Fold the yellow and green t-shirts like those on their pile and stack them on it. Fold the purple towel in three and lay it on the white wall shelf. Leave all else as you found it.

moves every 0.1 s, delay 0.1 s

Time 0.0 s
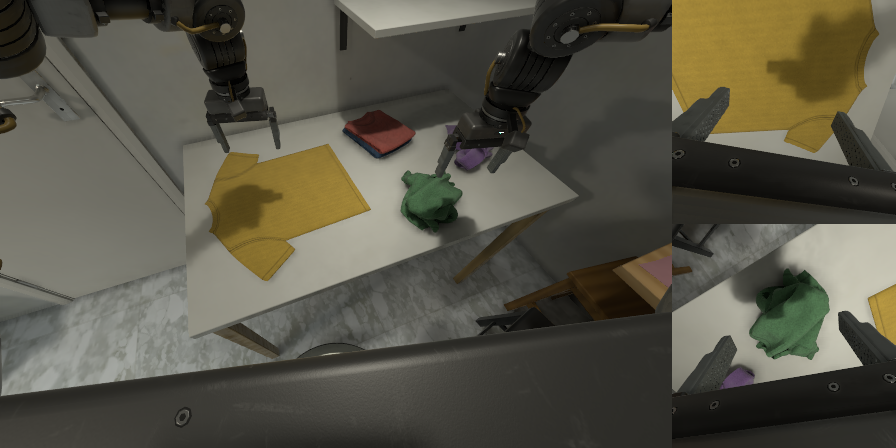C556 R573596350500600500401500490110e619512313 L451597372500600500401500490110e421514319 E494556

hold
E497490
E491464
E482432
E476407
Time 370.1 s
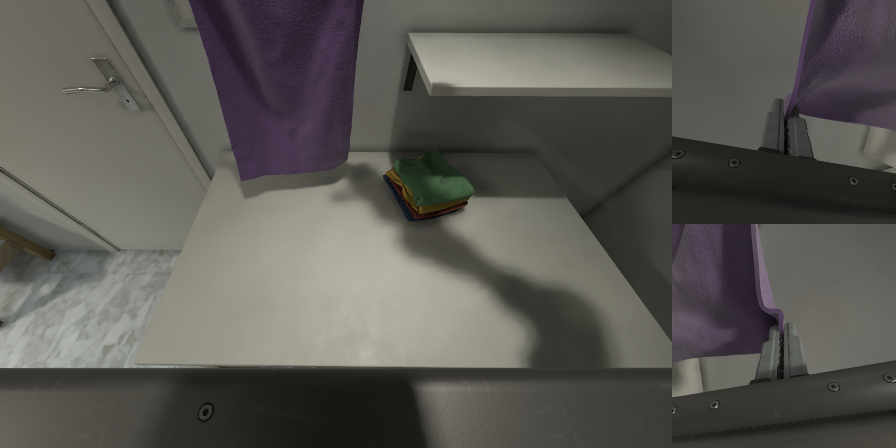C554 R511497391445539574500411546003e593481295 L440496392540543581499589454003e382487284 E500554

R498508515499502500500 L493509516499499500500
R499510516499501500500 L495510515499498501500
R500512516498501499500 L498512516499498501500
R502514517 L500514517498499501500
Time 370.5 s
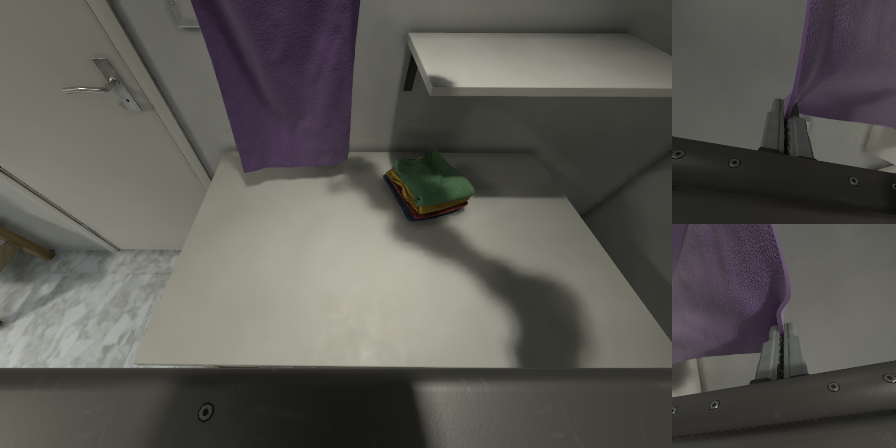C554 R510501398447541574500412548003e589483300 L438501398537544581500588452003e384489288 E500554

R502516517498501500500 L500516518497499501500
R502517516497500500500 L499517516497499501500
R501518512496500500500 L500517512497499501500
R501517505496501499500 L500516505497499501500
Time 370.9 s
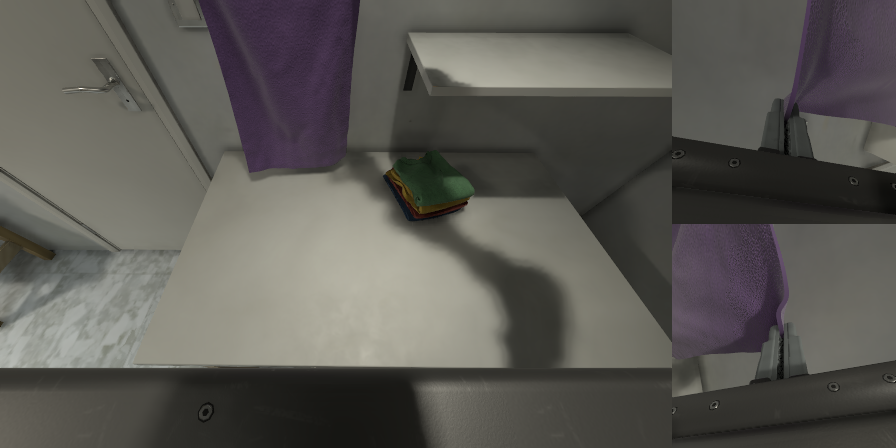C554 R510508404447544573501414552003e587487304 L438508405536548580499586448003e387491294 E500554

R501516498496501499500 L500516497496499501500
R501515487495501499500 L500516487495500500500
R501516479494502499500 L499516479494500500500e492498490
R500516472493502499500 L499516472493500500500
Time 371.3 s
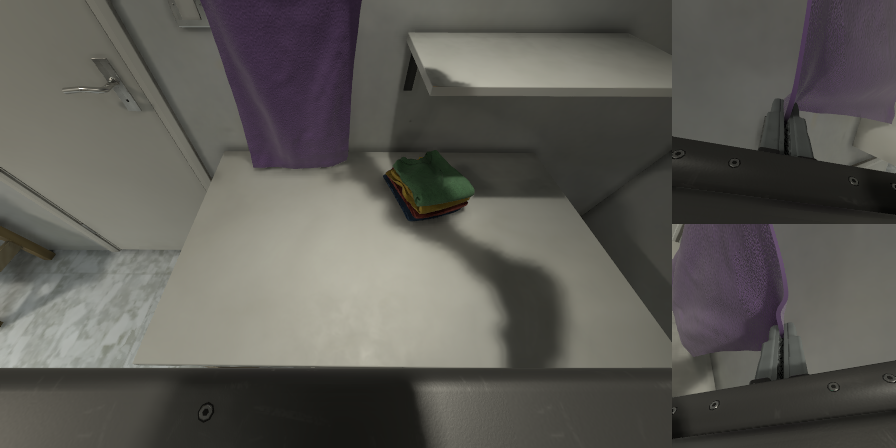C554 R511516399449550570501419558003e588487304 L438516400535554576499582442003e385491292 E500554

R500517469492502498500 L500517469492500500500
R500518470492501498500 L500518469492501500500
R500520472492501499500e507494492 L500520471491501500500
R500523472491501499500e507496493 L500522472491500500500
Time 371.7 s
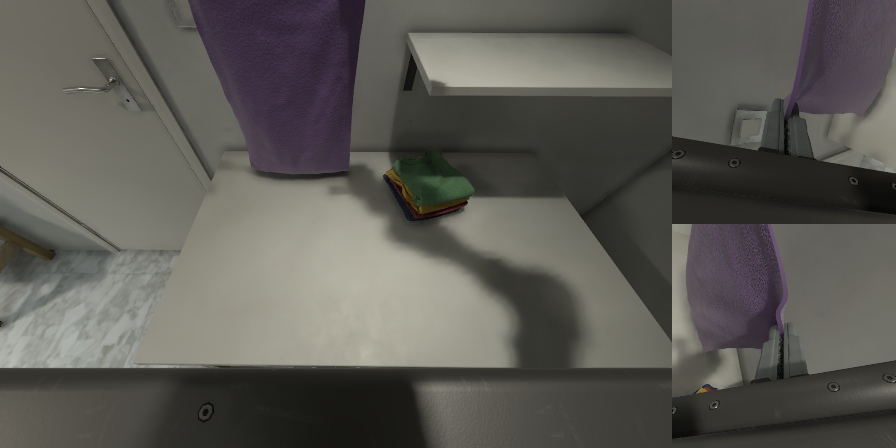C554 R511522388451557566501424566003e592485301 L437522389535561571499576435003e380491287 E500554

R500524471491500499500e507498494 L500524472491500500500
R500524470491500499500e508500496 L500525471491501500500
R500525470491501499500e508500496 L500525470491501499500
R500527470491501499500e507500497 L500526469491501499500
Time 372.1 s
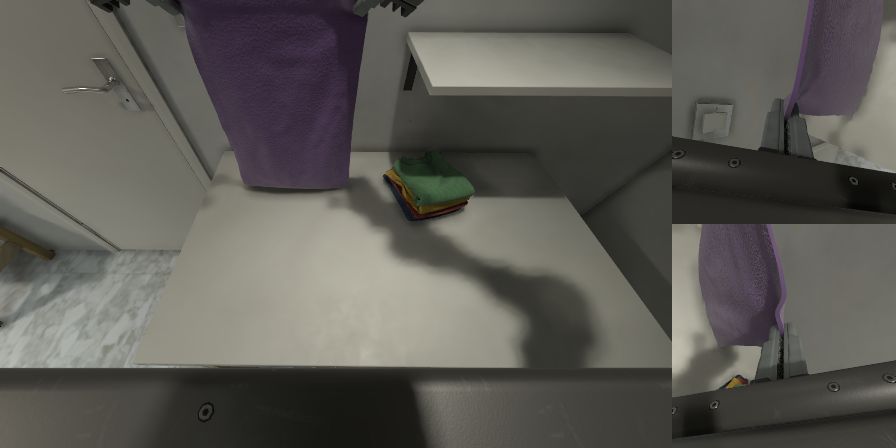C554 R510532376452565559501433574003e595484299 L437532377536569563499567426003e375493284 E500554

R500527470491500499500e507501498 L499527469491501499500
R500527470491500500500e506501499 L499527470491501499500
R500528469491500499500 L500528470490501499500
R500528470491501499500 L501527470490501499500
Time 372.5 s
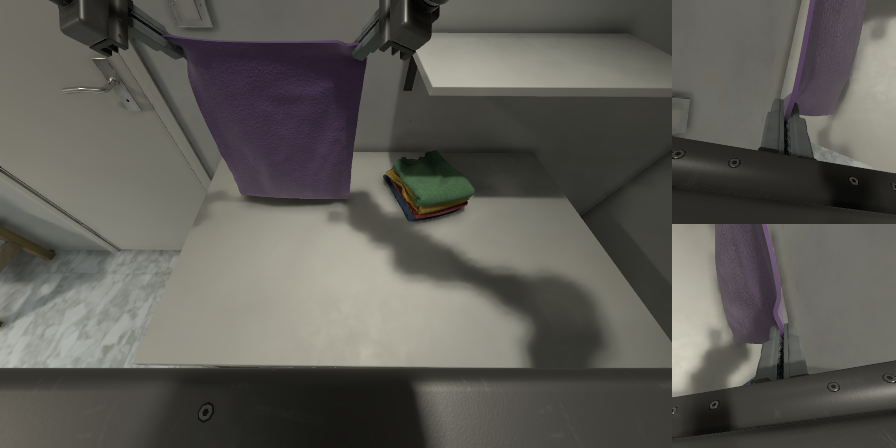C554 R510545362453573550501444583003e597485298 L437545363538577552499556417003e370497280 E500554

R500527471490501499500 L500527470491501499500
R500527471490501499500 L499527471491501500500
R500527471490500498500 L499528471490501499500e492507494
R500528471490500498500 L500528471490501499500e492510497
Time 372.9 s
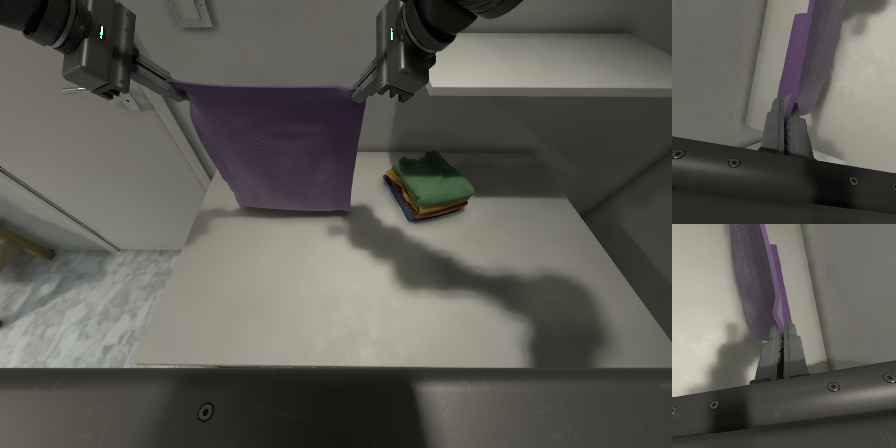C554 R510557350455580540501455589003e598486299 L437557351539582541499545411003e366500278 E500554

R500528471490500498500 L500528471490501499500e489517501
R500528471490501498500 L500528471490500499500e489518502
R500529472490501498500 L500528472490500499500e491515500
R500528473490501498500 L500528473490501499500e493512499
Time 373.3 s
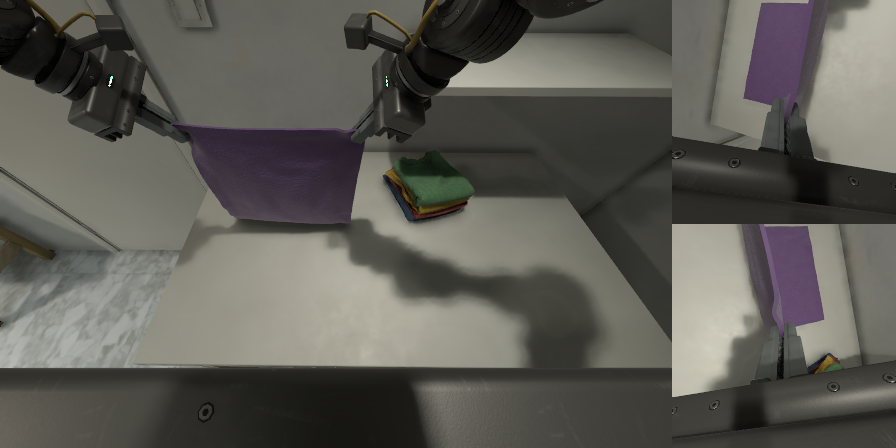C554 R510567340457585531501466594003e597488302 L437567341540586532499535406003e361507278 E500554

R500528473490500498500 L500527473490501499500
R500527475491500498500 L500526475490500500500
R500527476491500498500 L499527476490500500500
R500527477490500498500e493508510 L499528477489500500500
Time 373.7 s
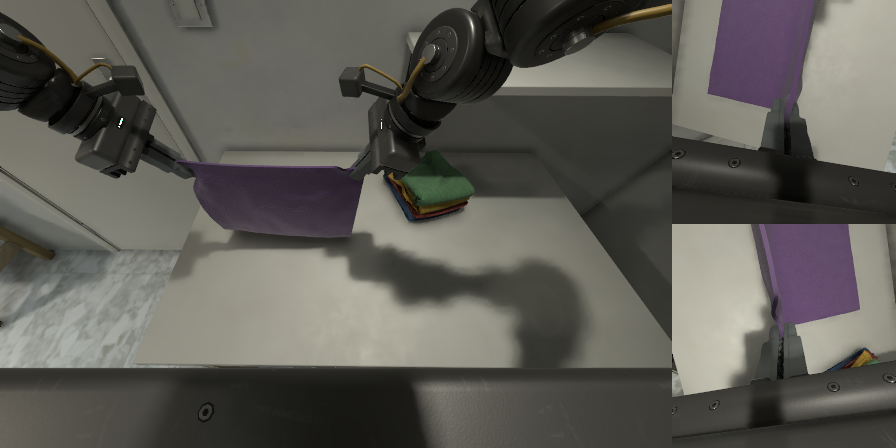C554 R510578330460589520501478598003e595492306 L437578330541589519499522402003e359511278 E500554

R500528477489500498500 L500528477489500500500
R500528478489501498500 L500528477489500500500
R501528477489500498500 L500528478489500500500
R501528478489500498500 L500528479489500500500
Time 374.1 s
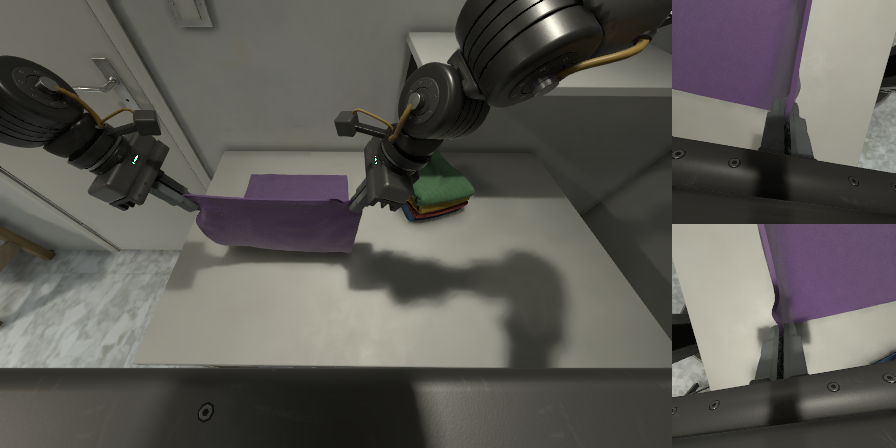C554 R510590320462592506501494600003e592497311 L437590321541591506499507400003e358516281 E500554

R500527480489500497500 L500527480490500500500
R500525482490500497500 L500524481491500500500e498516508
R500522484492500498500 L500521483491500500500
R500518486493500499500 L500518486492500500500
